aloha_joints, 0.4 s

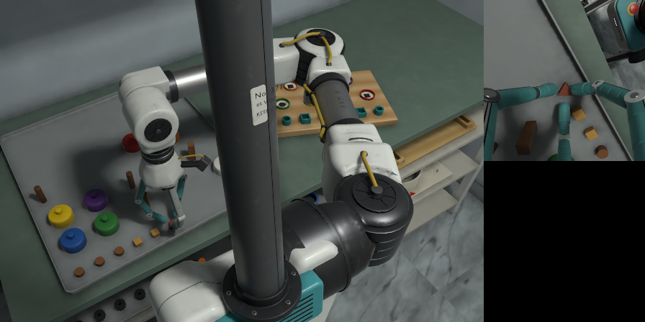R joints 100 30 -87 118 -89 93 143, 405 -13 31, 0 0 -100, -56 83 0, 20, tips 0 -16 200, 14 8 200, -14 8 199. Torso joints 217. Base. Camera -164 134 836, 59 -33 -74, -49 -87 0
[1.745, 0.522, -1.516, 2.052, -1.547, 1.622, 2.504, 0.11, 0.000, -0.016, 0.200, 0.014, 0.008, 0.200, -0.014, 0.008, 0.199, 0.217, 0.000, 0.000, 0.000]

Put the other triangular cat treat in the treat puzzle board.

[1.726, 0.524, -1.531, 2.056, -1.574, 1.608, 2.506, 0.05, 0.000, -0.010, 0.200, 0.010, 0.005, 0.200, -0.010, 0.006, 0.199, 0.217, 0.000, 0.000, 0.000]
